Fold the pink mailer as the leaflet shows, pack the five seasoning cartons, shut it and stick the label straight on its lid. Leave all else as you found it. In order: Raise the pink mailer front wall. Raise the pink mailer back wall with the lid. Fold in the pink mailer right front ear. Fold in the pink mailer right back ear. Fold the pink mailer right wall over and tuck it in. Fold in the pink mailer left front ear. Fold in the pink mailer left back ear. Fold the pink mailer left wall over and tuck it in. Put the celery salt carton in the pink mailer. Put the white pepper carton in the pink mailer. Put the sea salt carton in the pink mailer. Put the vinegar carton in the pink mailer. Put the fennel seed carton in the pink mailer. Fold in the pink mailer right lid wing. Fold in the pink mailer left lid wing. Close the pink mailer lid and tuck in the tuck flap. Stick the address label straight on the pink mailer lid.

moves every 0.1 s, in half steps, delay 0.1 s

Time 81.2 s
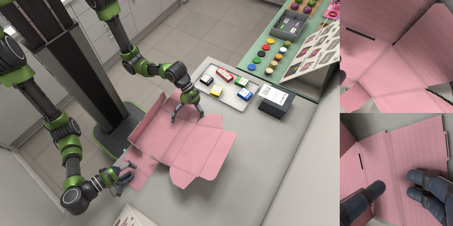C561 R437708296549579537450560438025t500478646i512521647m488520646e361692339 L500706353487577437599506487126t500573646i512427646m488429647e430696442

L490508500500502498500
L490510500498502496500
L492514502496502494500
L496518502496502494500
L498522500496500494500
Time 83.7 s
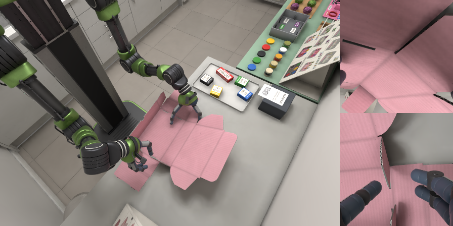C561 R461687305528596491447508416037t500473646i512526647m488528647e382685340 L498709353490573433599499485125t500570646i512427646m488429647e425697446

Rm500498500 Li500510503
hold
Lt500499501i500510504
Lt500500501
Li500511504
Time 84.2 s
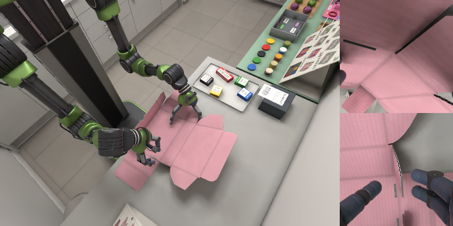C561 R465687307526595484447500415036t500473646i512526647m488526647e384685341 L498709353490573433599499485126t500571646i512428646m488429647e425697446

R502508498t500505500i500494500m500494500
R508526490502500502500
R514540484502500504500t500505500m500494500
R514548484t500505500i500494500m500494500 Lt500498500i500512503
R512548488t500505500i500494500m500494500 Lt500497500
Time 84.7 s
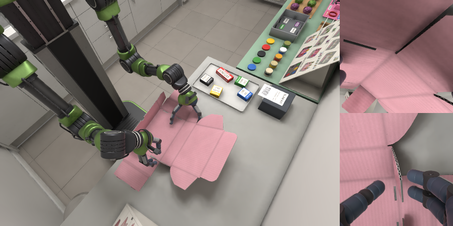C561 R466691306525596485447500415026t500478646i512521647m488520647e384685341 L498709353490573433599499485126t500573646i512428646m488429647e425697446

R510542494t500505500i500494500m500494500 Li500512504
R508532496t500505500i500494500m500494500 Li500513504
R506522498t500505500i500494500m500494500
R502512498t500505500i500494500m500494500
Rt500505500i500494500m500494500 Lt500499501
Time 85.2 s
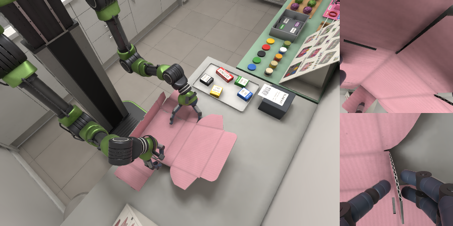C561 R468699304524596485447500415010t500485646i512512647m488512647e383686342 L498709353490573433599499485126t500571645i512428646m488429647e425697446

Rt500505500i500494500m500494500
Rt500505500i500495500 Lt500499501i500513505
Rt500505498i500496498m500495498 Li500514505
Rt500516491i500488493m500486492
R500502500t500526483i500479488m500478487
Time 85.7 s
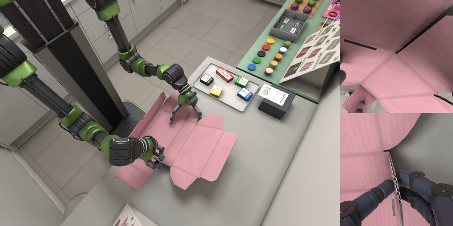C561 R468700304524596485447500415000t500491645i512506647m488506647e383686342 L498709353490573433599499485126t500572645i512428647m488429647e425697446

Rt500529480i500477486m500475485
Rt500528482i500477487
Li500515504
Rt500527483
hold
Li500515504
R498498500
hold
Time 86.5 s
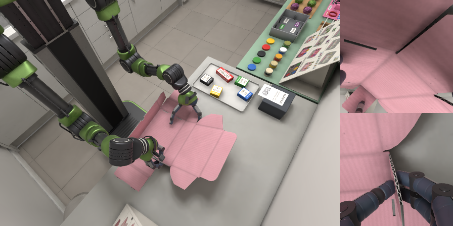C561 R468700304524596485447500415000t500492644i512505646m488506647e383686342 L498709353490573433599499485126t500572645i512428646m488429647e425697446

Li500516504
hold
Lt500498501
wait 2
R496496502498500498500 Lt500497501
R490496506496500494500 Li500517505
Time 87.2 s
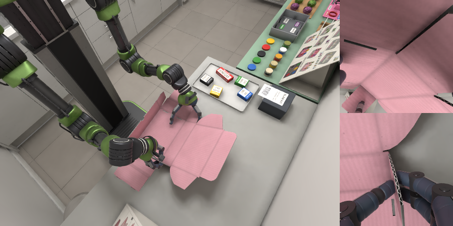C561 R468700304524596485447500415000t500492644i512505646m488506647e383686342 L498709353490573433599499485126t500573646i512428646m488429647e425697446

R484496510494500492500 L496522502500498488500
R480496514492500488500 L496522502498498486500
R476498516488500480500 L496520502i500518505
R474500518482500470500 L496520502496498484500t500498500
R472502520478500464500 L496520502496498484500i500519505
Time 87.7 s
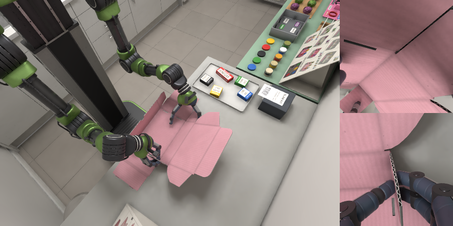C561 R465700306533592479447500415000t500492644i512505646m488506647e377689346 L498709353491573432599498485126t500571646i512427646m488429647e424697447

R472504520478500464500 L496520502496498484500
R480504514484500476500m500474485 L498520500t500501500
R490502508492500488500 Lt500502500
hold
Lt500501500i500519506
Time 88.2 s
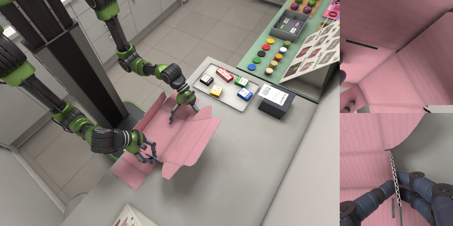C561 R461700308550580468447500415000t500492644i512506646m488506647e363695356 L497709353493572431599495485125t500571646i512428646m488429647e423697448

hold
hold
R486504512496502492500 L496522498500502486500t500493500i500514502m500507500
R474508518490506482500 L494522496498504486500t500489500i500513500m500511500
R468510522484504474500 L490522498498504486500t500489499m500511499
R470512520482502472500 L490522500498504486500t500490499i500516501m500510499
